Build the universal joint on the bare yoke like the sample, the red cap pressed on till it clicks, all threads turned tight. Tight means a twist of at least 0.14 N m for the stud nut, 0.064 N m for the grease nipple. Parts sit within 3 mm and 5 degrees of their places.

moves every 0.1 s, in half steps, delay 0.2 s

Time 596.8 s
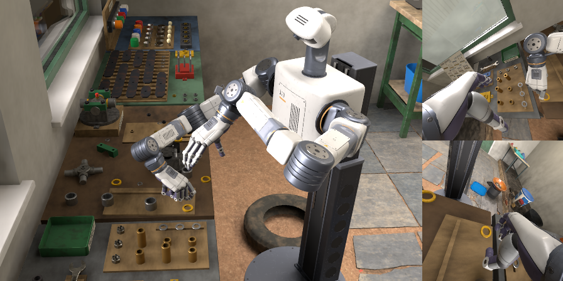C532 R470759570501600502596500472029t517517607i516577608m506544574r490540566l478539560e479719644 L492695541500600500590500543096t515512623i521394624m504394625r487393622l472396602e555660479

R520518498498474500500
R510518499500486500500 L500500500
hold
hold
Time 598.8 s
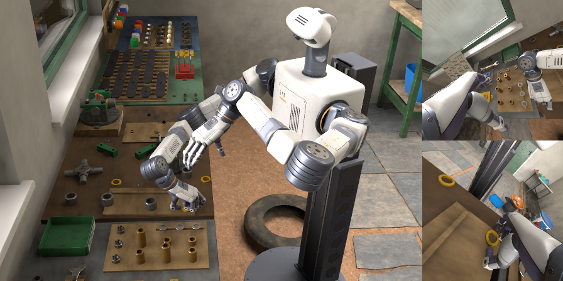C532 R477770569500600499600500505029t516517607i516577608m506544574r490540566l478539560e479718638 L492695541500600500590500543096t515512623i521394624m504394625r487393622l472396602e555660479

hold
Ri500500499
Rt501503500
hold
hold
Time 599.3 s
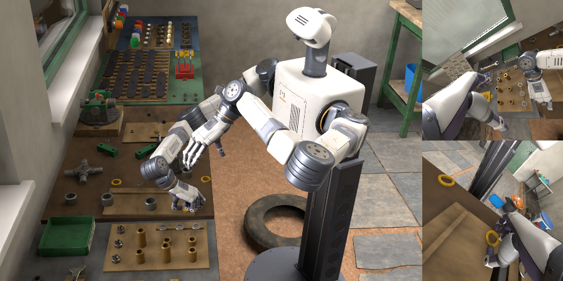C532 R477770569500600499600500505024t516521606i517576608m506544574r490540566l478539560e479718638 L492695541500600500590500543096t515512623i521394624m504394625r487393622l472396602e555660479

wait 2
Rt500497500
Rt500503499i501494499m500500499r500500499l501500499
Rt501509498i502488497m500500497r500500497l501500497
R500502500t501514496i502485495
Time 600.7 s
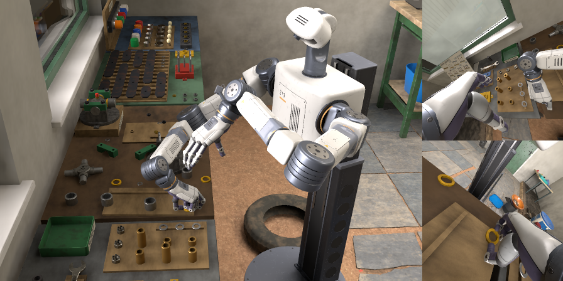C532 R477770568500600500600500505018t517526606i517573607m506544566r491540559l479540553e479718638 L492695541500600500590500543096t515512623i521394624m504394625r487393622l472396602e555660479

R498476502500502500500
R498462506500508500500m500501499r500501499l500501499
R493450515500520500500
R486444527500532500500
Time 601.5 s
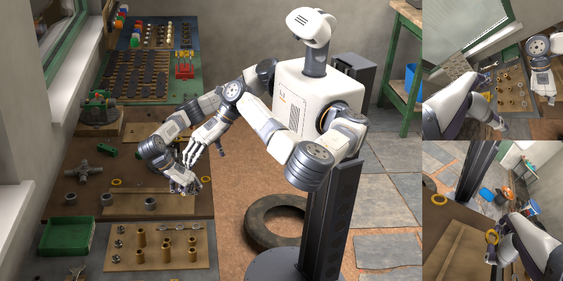C532 R474755575500600500598500479018t517525606i517572607m506545563r490542556l478541551e477715649 L492695541500600500590500543096t515512623i521394624m504394625r487393622l472396602e555660479

R479450539500548500500
R479456540500546500500
R477468544500546498500
R472482550500548498500
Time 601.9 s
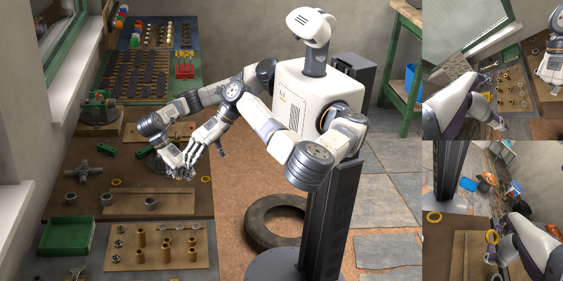C532 R469744583500600500584500445018t517525606i517572607m506545563r490543556l478541551e476712664 L492695541500600500590500543096t515512623i521394624m504394625r487393622l472396602e555660479

R468492556500548500500
R467500560500548500500
R467500562500550500500
R467500562500550500500
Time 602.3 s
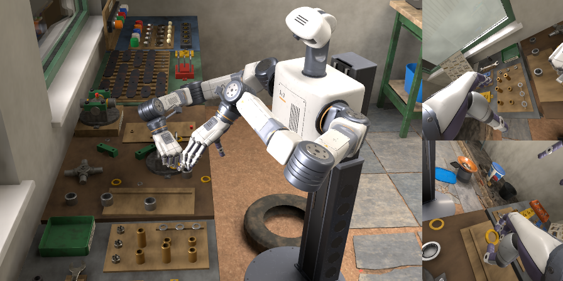C532 R463740594500600500559500420018t517525606i517572607m506545563r490543556l478541551e480710680 L492695541500600500590500543096t515512623i521394624m504394625r487393622l472396602e555660479

R465500562500548500500
R467502562500548500500
R467500562500550500500
R467500562500550500500
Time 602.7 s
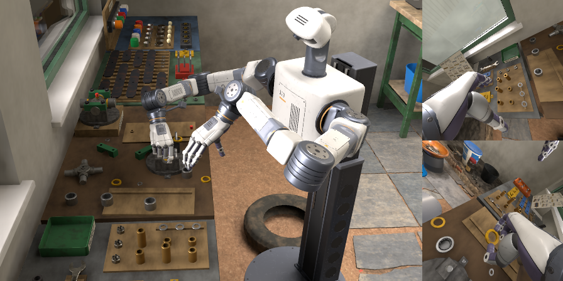C532 R456741607500600500527499404018t517525606i517572607m506545563r490543556l478541551e487707696 L492695541500600500590500543096t515512623i521394624m504394625r487393622l472396602e555660479

R467500562500548502500
R467502560500548502500e534458551
R472506550500540500500e529462540
R479512537500530500500
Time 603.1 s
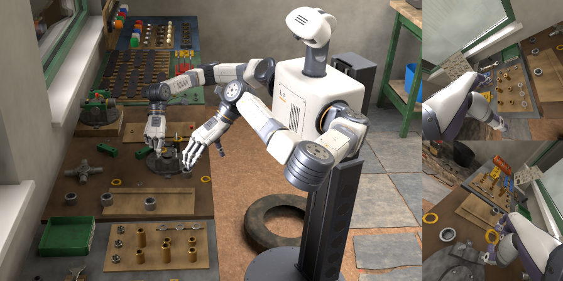C532 R449741620500600500490499401018t517525606i517572607m506545563r490543556l478541551e495700709 L492695541500600500590500543096t515512623i521394624m504394625r487393622l472396602e555660479

R486514521500518500500
R493514510t501514494i502487496
R498508502
hold
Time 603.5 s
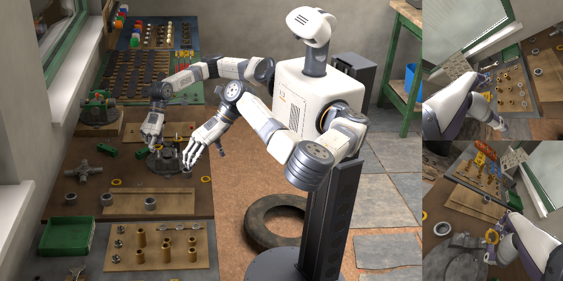C532 R445743627500600499471499404018t517525606i517572607m506545563r490543556l478541551e500695716 L492695541500600500590500543096t515512623i521394624m504394625r487393622l472396602e555660479

hold
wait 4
R498502502504502498500
R498504506506502496500
R496516504
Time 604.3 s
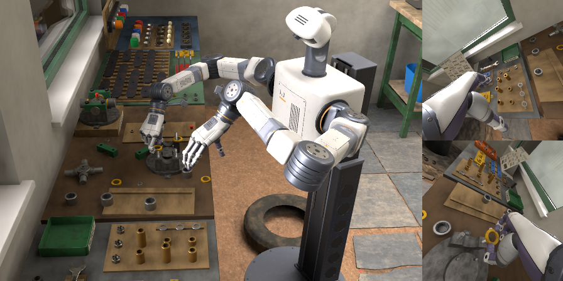C532 R445744627500600499471499404018t517526606i517572607m506545563r490543556l478541551e500695716 L492695541500600500590500543096t515512623i521394624m504394625r487393622l472396602e555660479

R496530504
R498540502
R498538500
R498528500
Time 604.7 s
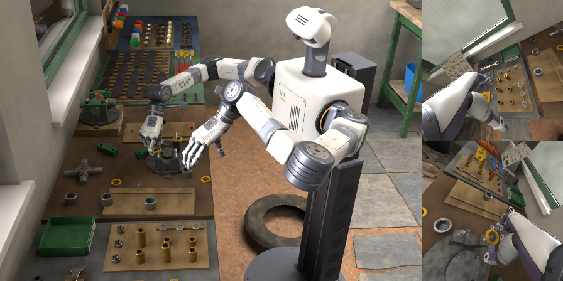C532 R444747628501600502470503405018t517526606i517572607m506545563r490543556l478541551e499696715 L492695541500600500590500543096t515512623i521394624m504394625r487393622l472396602e555660479

R498516500
R500508500
hold
hold
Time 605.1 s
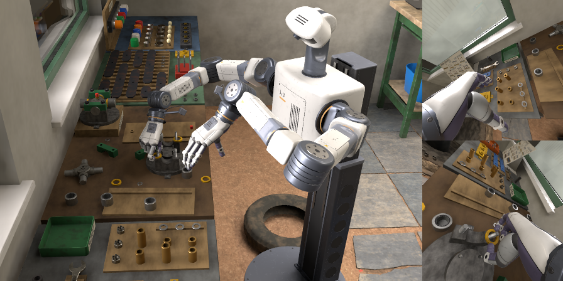C532 R444753628501600502470502405018t517526606i517572607m506545563r490543556l478541551e499699714 L492695541500600500590500543096t515512623i521394624m504394625r487393622l472396602e555660479

R500500500
Rt501510496i502490497
Rt500504499i500496499
Rt500499500i500501500
Rt500497500i500503500
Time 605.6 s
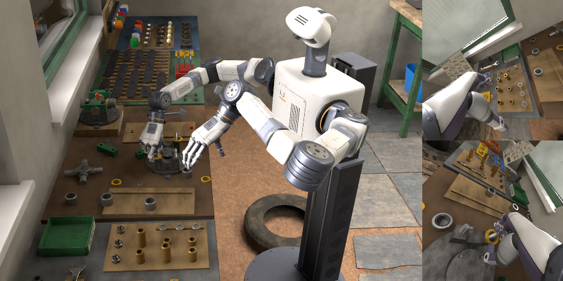C532 R444754628501600502470502405018t517526606i517572607m506545563r490543556l478541551e499699714 L492695541500600500590500543096t515512623i521394624m504394625r487393622l472396602e555660479

Rt500496501i500504500
Rt499497500
Rt499496500i499500500m500499504r500499502l500499502
Rm500498507r500498506l500498505
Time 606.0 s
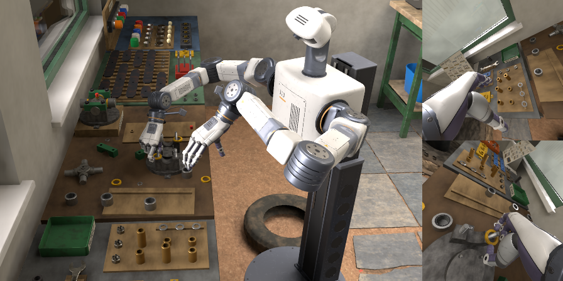C532 R444754628501600502470502405024t517522607i517576607m506545563r490543556l478541551e499699714 L492695541500600500590500543096t515512623i521394624m504394625r487393622l472396602e555660479

Rt500497500m500498507r500499505l500499504
Rm500500506r500499503
Rm500501504r500500502l501500502
Rr500500502
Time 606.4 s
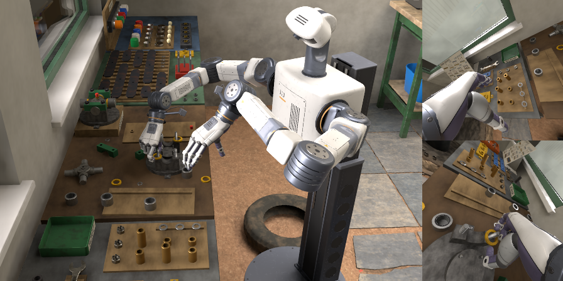C532 R444754628501600502470502405026t516518607i516575607m506543570r490541561l478540555e499699714 L492695541500600500590500543096t515512623i521394624m504394625r487393622l472396602e555660479

Rm500500502r500500502l500500502
R500498500r500500502l500500502
R500490500r500500502
R500480500r500500502l500500501
R500464500l500500501
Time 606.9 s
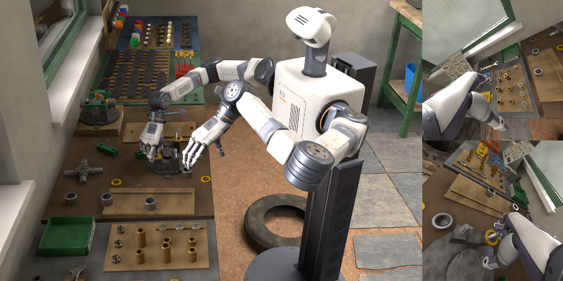C532 R444754628501600502470502405027t516518607i516575607m506544574r490541564l478540558e499699714 L492695541500600500590500543096t515512623i521394624m504394625r487393622l472396602e555660479

R498448500r500499501
R498432498
R500426498
R500436500
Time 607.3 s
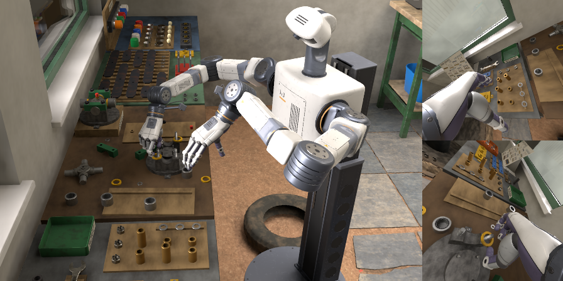C532 R444746628501600502470502405027t516518607i516575607m506543574r490541566l478540559e499696715 L492695541500600500590500543096t515512623i521394624m504394625r487393622l472396602e555660479

R500454500
R500476500
hold
hold
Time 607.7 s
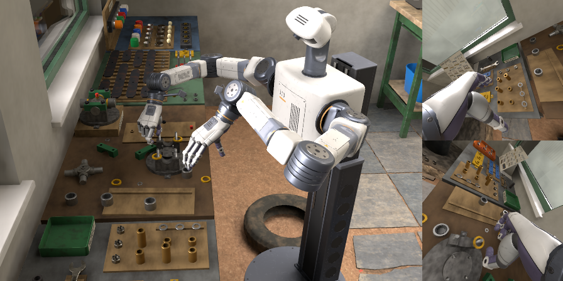C532 R444733628501600502470502405027t516518607i516575607m506543574r490540566l478540559e498694714 L492695541500600500590500543096t515512623i521394624m504394625r487393622l472396602e555660479

B500500501
B500500509
B500500523
B500500539
B500500553
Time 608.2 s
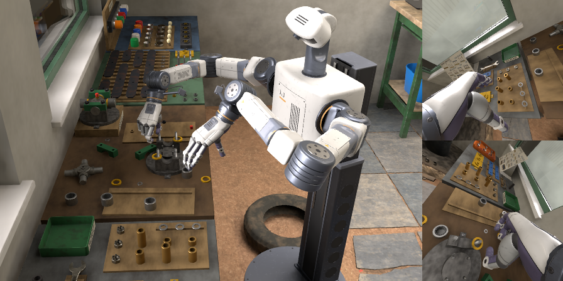C532 R444732627501600502471502404027t516518607i516575607m506543574r490540566l478540559e497693713 L493695540500600500590500544096t515512623i521394624m504394625r487393622l472396602e556660479

B501500562
B501499567
B500499567
B500500562
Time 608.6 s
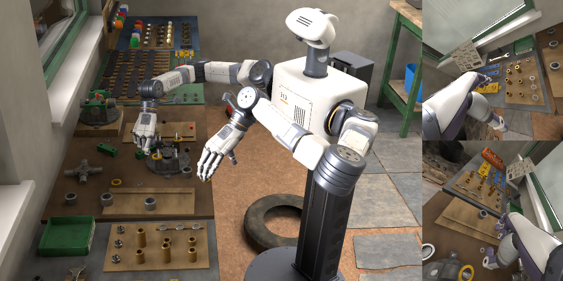C532 R442732604501600502486502401027t516518607i516575607m506543574r490540566l478540559e482693698 L504695526500600500583500557096t515512623i521394624m504394625r487393622l472396602e576660475

B501500554
B501500542
B500500527
R498500502500500500500 B500500511
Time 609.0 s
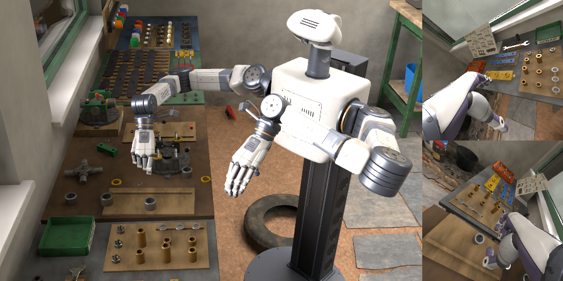C532 R446732576500600503505503400027t516518607i516575607m506543574r490540566l478540559e466694675 L521695510500600500570500571096t515512623i521394624m504394625r487393622l472396602e601660474

R500500504
hold
hold
hold
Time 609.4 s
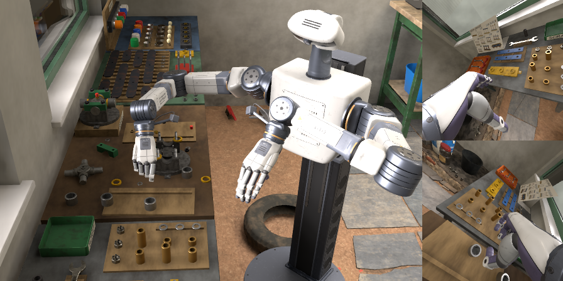C532 R447732568500600503510503401027t516518607i516575607m506543574r490540566l478540559e463694669 L526695507500600500567500575096t515512623i521394624m504394625r487393622l472396602e608660475

hold
hold
hold
Rt500499501i500502502
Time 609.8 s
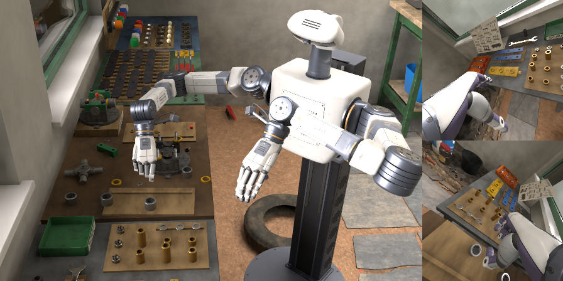C532 R447732568500600503510503401027t516518607i516575607m506543574r490540566l478540559e463693669 L526695507500600500567500575096t515512623i521394624m504394625r487393622l472396602e608660475

Rt501495508i500508510m500501511
Rt502486515i501518516m499509531
Rt499477515i505524513m499538546
Rt500477508i505520505m501559536
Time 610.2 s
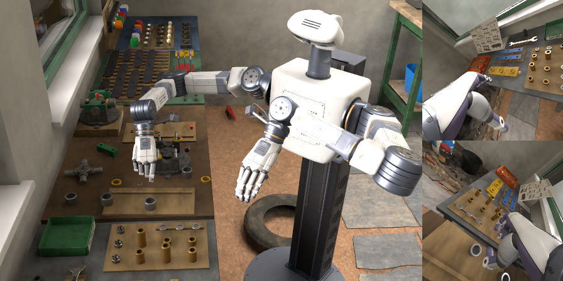C532 R447732568500600503510503401030t516516609i516579612m506543578r490540566l478540559e463693669 L526695507500600500567500575096t515512623i521394624m504394625r487393622l472396602e608660475

Rt499486501i503509500m501544516
Rt499493499i504502500m501527502
hold
hold
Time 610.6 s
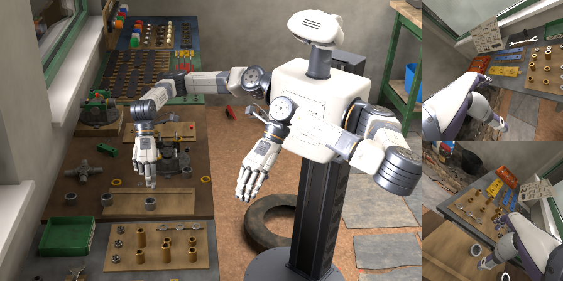C532 R447732569500600503510503401096t517490624i521606624m506596626r490540566l478540559e463693669 L526695507500600500567500575096t515512623i521394624m504394625r487393622l472396602e608660475

hold
hold
R498500502t499502501i500498501m500499500
R487504509500504500500t499517501i500486501m500488499
R470508520502508500500
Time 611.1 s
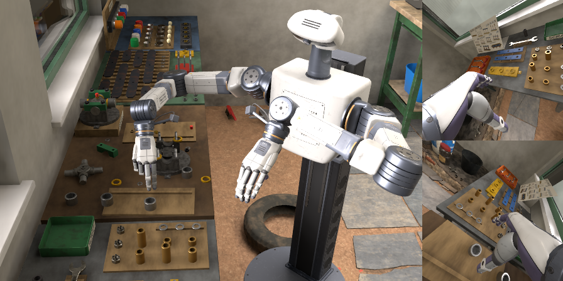C532 R447732568500600503510503401096t516488623i524605624m506606626r490540566l478540559e463693669 L526695507500600500567500575096t515512623i521394624m504394625r487393622l472396602e608660475

R447514536504514502500t500512501i500490500m500489500
R428520549504518502500t501505500
R417522556504522502500t501500498i500498500m500495500
R415522558506524502500t500497498i500501500m500499500
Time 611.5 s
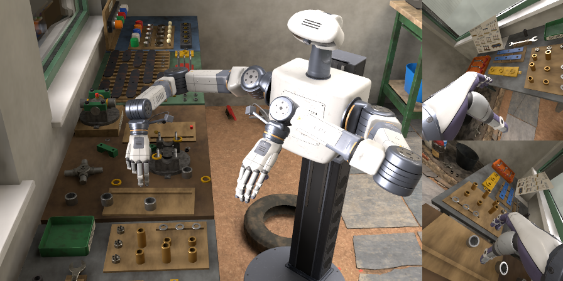C532 R439734574500600505503505400072t515505627i524591626m506593625r490540566l478540559e464692671 L526695507500600500567500575096t515512623i521394624m504394625r487393622l472396602e608660475

R413522560506524502500t500504501i500494500m500493500r500500499
R413524560506524502500t500501500i500499500m500499500r499500500
R411524559506524502500t500510500i500497500m500496500r500500499l501500499
R411522559506524502500t501519498i499494500m500493499r500500497l501500498
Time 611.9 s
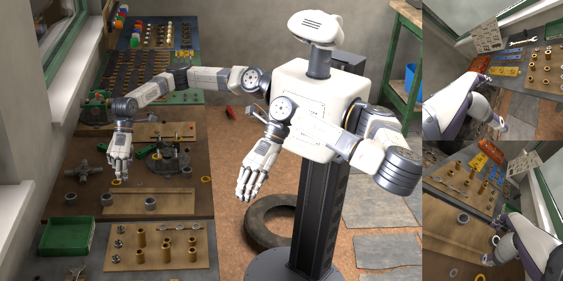C532 R421739587500600508485508401067t515506625i524587626m506587625r490540566l478540559e466689675 L526695507500600500567500575096t515512623i521394624m504394625r487393622l472396602e608660475

R413524560506524502500t500497500i500501500m500502500r500500501l500499501
R411524559506524502500
R411522557506522502500t499488500
R411522557506522502500
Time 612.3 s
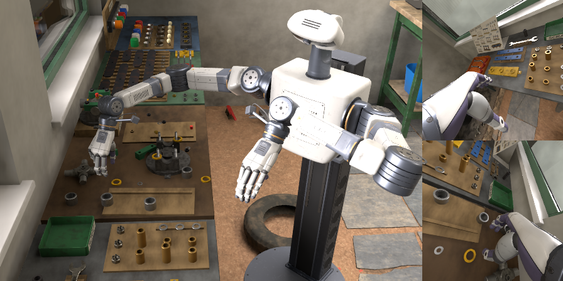C532 R402744600501599512468512406058t516513625i523586626m506586625r490540565l479539559e465690675 L526695507500600500567500575096t515512623i521394624m504394625r487393622l472396602e608660475

R413524558506524500500
R413524558506524500500
R426526548506520500500
R443528538506514502500
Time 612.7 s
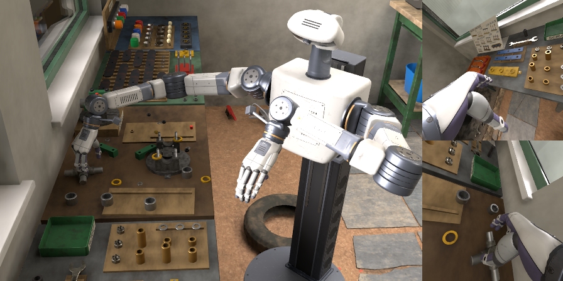C532 R383749613503599515452515414069t515505625i524588626m506589625r490540566l478539560e463695667 L526695507500600500567500575096t515512623i521394624m504394625r487393622l472396602e608660475

R466526521504508502500
R485518511
R496508504
hold
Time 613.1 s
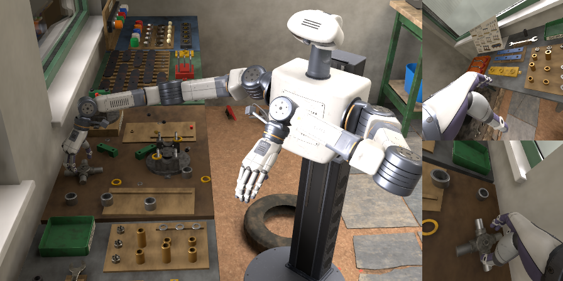C532 R373755620505598518444517419069t515505625i524588626m506589625r490540566l478539560e459698657 L526695507500600500567500575096t515512623i521394624m504394625r487393622l472396602e608660475

hold
hold
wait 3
R500514500500502500500
R500528500
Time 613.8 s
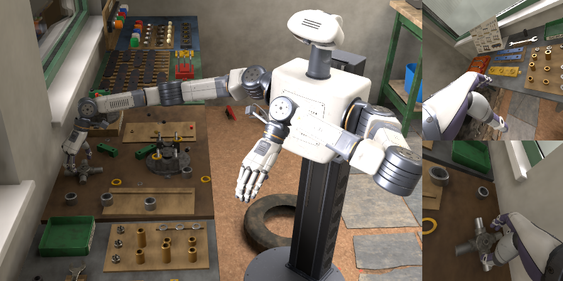C532 R373755620504598518444517419069t515505625i524588626m506589625r490540566l478539560e459698656 L526695507500600500567500575096t515512623i521394624m504394625r487393622l472396602e608660475

R500534500
R500534502e500506494
R502528502
R500518500
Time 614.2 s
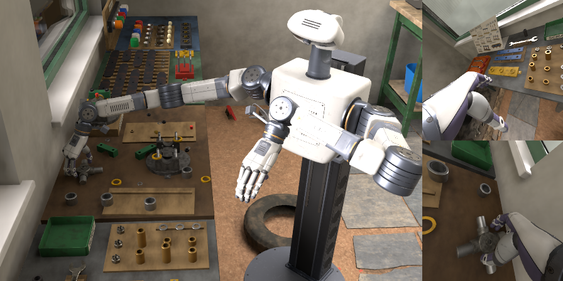C532 R373761620504598518443517419069t515505625i524588626m506589625r490540566l478539560e459700655 L526695507500600500567500575096t515512623i521394624m504394625r487393622l472396602e608660475

R500510500
hold
hold
hold
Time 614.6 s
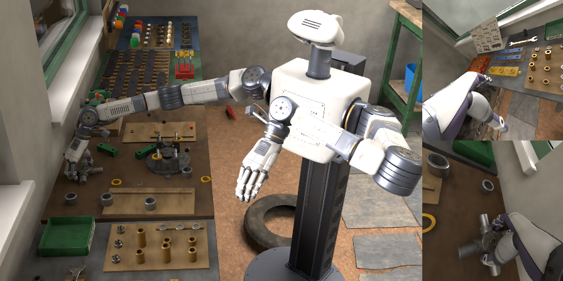C532 R373764621504598518443517419069t515505625i524588626m506589625r490540566l478539560e459701654 L526695507500600500567500575096t515512623i521394624m504394625r487393622l472396602e608660475

Rt500504500i500497500m500495500
hold
Rt500504500i500497500m500495500
Rt500504500i500497500m500495500
Rt500504500i500497500m500499500
Rt500499500i500496500m500501500
Ri500496500
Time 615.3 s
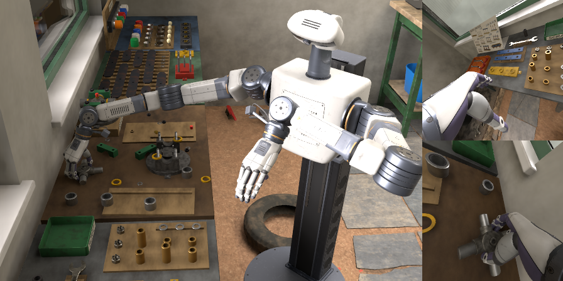C532 R373764621504598518443517419059t515509625i524584626m506584626r490540566l478539560e459701654 L526695507500600500567500575096t515512623i521394624m504394625r487393622l472396602e608660475

Ri500501500m500499500
Rt501516499i499494499m500492499r500500498l501501498
Rt502533494i499485498m500484497r500500497
Rt503543488i499479496m499479494r500500497l501501497
Rr500500497
Rt503543486i499477495m499477493r500500497l501500498
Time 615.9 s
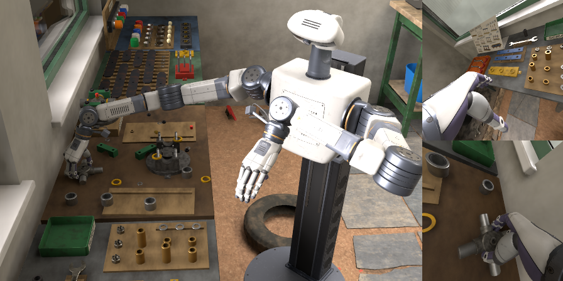C532 R373765621504598518443517419054t515512625i523580625m507582625r490540565l479539558e459701654 L526695507500600500567500575096t515512623i521394624m504394625r487393622l472396602e608660475

Rt503543487r500500497l500500498
Rr500500497l500500498
Rr500500497l500500498
hold
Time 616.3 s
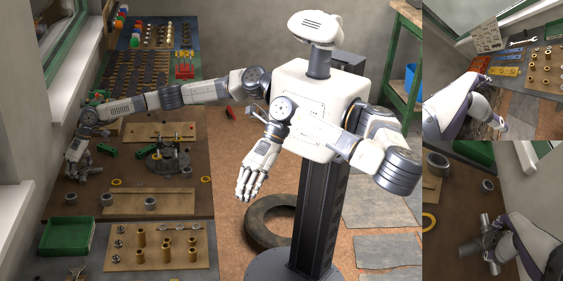C532 R373765621504598518443517419052t515513624i523579625m508581625r490540561l479540555e459701654 L526695507500600500567500575096t515512623i521394624m504394625r487393622l472396602e608660475

R500494500m497478494r500501498l500501498
R500484500496500502500
R502470500
R502450500496498502500t504543486r500501499l500501499
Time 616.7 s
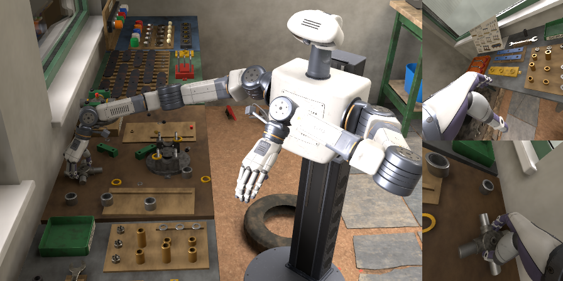C532 R373764621504598518444517419052t515513625i523579625m508581625r490540558l478541553e459701654 L526695507500600500567500575096t515512623i521394624m504394625r487393622l472396602e608660475

R508426501498490502500
R518396501500480502500
R526380504500470502500r499501499l500500499
R532378506500462500500
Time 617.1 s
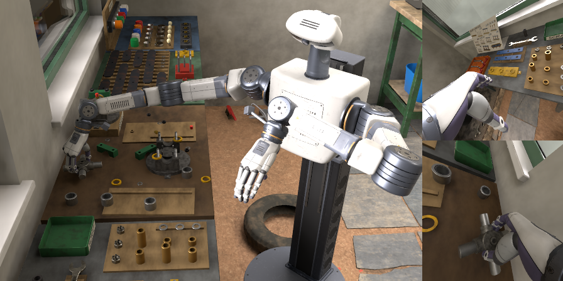C532 R373756621503599516448515416052t515514625i522580625m508581625r490541557l478542552e460698658 L525695507500600500567500575096t515512623i521394624m504394625r487393622l472396602e608660475

R541390511500460500500
R553406514500460500500
R573432520500458500500
R594460525498458500500
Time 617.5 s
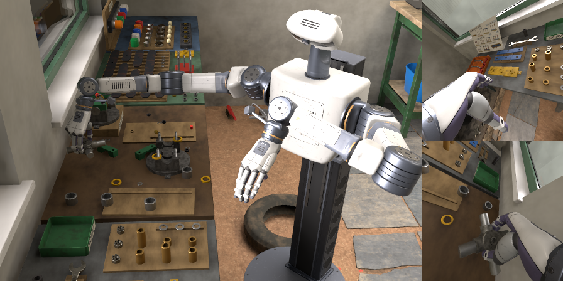C532 R380734623497599516472515405052t515514625i522580625m508581625r490542556l478542551e461691665 L525695507500600500567500575096t515512623i521394624m504394625r487393622l472396602e608660475

R608478530500458500500
R614486531500458498500
R614488529500460498500e555396566
R614490529500460498500
